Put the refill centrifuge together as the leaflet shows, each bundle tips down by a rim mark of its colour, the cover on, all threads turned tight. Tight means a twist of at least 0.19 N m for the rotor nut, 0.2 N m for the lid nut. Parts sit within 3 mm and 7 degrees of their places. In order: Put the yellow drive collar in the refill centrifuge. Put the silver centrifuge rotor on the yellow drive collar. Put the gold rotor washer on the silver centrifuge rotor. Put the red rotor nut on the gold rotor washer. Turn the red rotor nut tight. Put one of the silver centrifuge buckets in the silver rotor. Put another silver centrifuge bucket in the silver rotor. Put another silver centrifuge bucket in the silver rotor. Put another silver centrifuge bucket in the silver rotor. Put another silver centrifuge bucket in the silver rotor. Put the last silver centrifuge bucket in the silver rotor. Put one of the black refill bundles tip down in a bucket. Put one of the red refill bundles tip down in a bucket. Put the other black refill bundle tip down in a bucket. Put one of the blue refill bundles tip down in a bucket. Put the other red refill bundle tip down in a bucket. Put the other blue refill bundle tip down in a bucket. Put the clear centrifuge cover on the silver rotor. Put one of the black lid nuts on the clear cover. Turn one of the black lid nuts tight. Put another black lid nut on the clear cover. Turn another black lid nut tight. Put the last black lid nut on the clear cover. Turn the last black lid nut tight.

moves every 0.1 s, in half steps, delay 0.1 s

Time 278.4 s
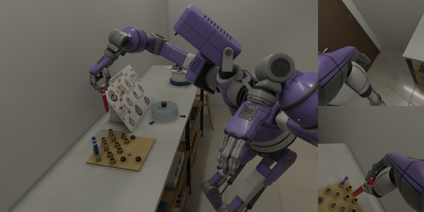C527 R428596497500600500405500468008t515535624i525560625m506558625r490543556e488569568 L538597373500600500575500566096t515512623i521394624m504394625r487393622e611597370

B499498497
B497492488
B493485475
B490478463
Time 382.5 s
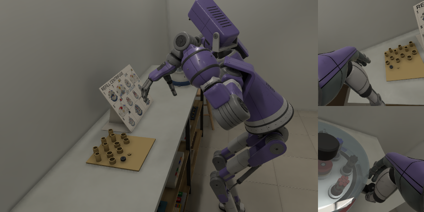C527 R549647738500600500442500582029t512523624i524568625m506568625r490540566e616608669 L490597470500600500599500512096t515512623i521394624m504394625r487393622e548597426

R571502533t502501500e515518490
R524506555m499489497
R466506551t498499501i497489499
R436496516t499499500i499497500m500499500
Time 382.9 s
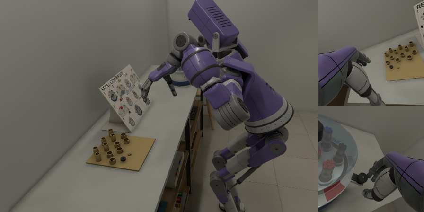C527 R555647744500600499442500582027t516526624i524569625m506568625r490540566e618612668 L491597470500600500599500512096t515512623i521394624m504394625r487393622e548597426

R444498476m500501501
R481498446i500501500
R523496440t514509500
R560498485t506506500
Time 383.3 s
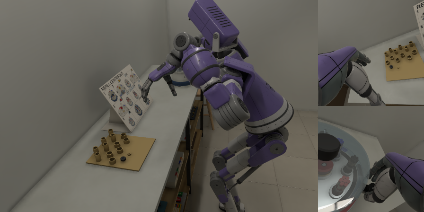C527 R549647738500600500442500582030t513523624i523568625m506568626r490540566e615609669 L490597470500600500599500512096t515512623i521394624m504394625r487393622e548597426

R571502533t501502500
R524506555t498500500m499488497
R466504551i498489498m500496498
R436496516i500497499m500499499
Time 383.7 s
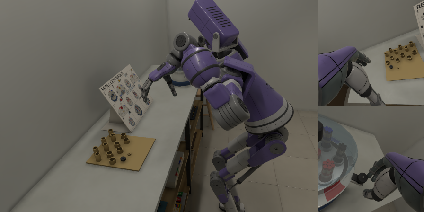C527 R555647744500600499442501582027t516526624i523569625m506568625r490540566e618612668 L491597470500600500599500512096t515512623i521394624m504394625r487393622e548597426

R444498476m500501500
R481498446t507503501i500501501e527530488
R522498438t514509501e552556475
R560500482
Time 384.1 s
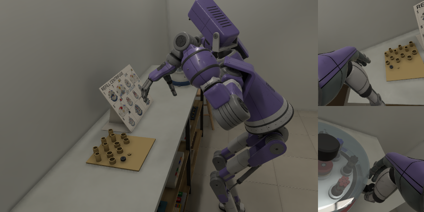C527 R549647738500600500442500582030t513523625i524568625m507568625r490540566e615609669 L490597470500600500599500512096t515512623i521394624m504394625r487393622e548597426

R571502533t501502499
R526506557t499499500m499488498
R465504552i498489498m499496499
R436498516t499499500i500497499
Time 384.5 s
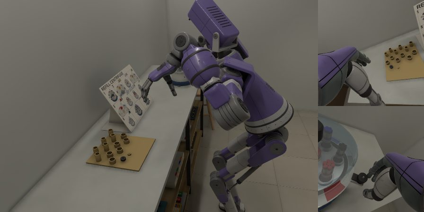C527 R555648744500600499442501582028t516526625i524569626m506568625r490540566e618612667 L491597470500600500599500512096t515512623i521394624m504394625r487393622e548597426

R443498477m500501501
R481498446i500501500m500501500
R523496440t514510500
R560498485
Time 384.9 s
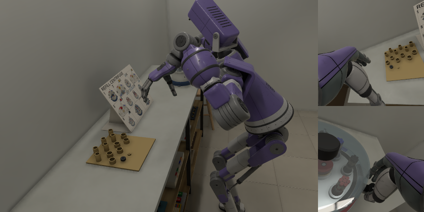C527 R549647738500600500442500582030t513523625i524568625m506568625r490540566e615609669 L490597470500600500599500512096t515512623i521394624m504394625r487393622e548597426

R571502533t501502500
R524506555t499499500m499489498
R468504552t498499500i497489499
R436496519m500499500
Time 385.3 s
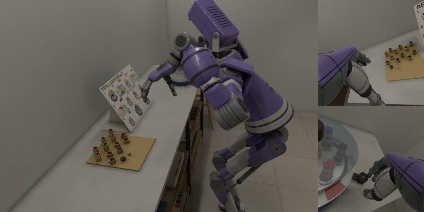C527 R557648743500600499442501582029t516526624i524571625m506569625r490540566e618613667 L490597470500600500599500512096t515512623i521394624m504394625r487393622e548597426

R444498476i500499500m500501500
R480498444t506503500i500501500e527530488
R521496437t514505501e551562474
R559496483t511506500e541548477
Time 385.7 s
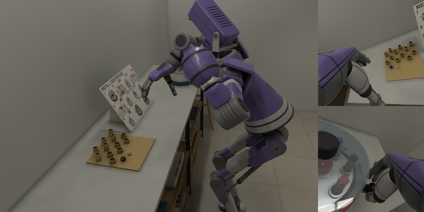C527 R549648738500600500442500582030t512523624i524568625m506569625r490540566e615610669 L490597470500600500599500512096t515512623i521394624m504394625r487393622e548597426

R568502532t502501500m500495499e514516491
R526506557m500488497e477470513
R472506551499498498500t498499500i497489499m500495499
R458498509502484499500m500499500
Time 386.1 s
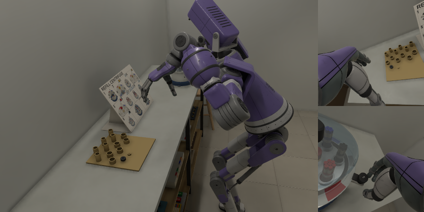C527 R555648744500600499442501581028t516526624i524570626m506568625r490540566e618613667 L491597470500600500599500512096t515512623i521394624m504394625r487393622e548597426

R475496469502472499500i500499500
R493498469501466502500m500501500
R498500488500464503500t503501500i500501500
R498502501498462501500t501501500
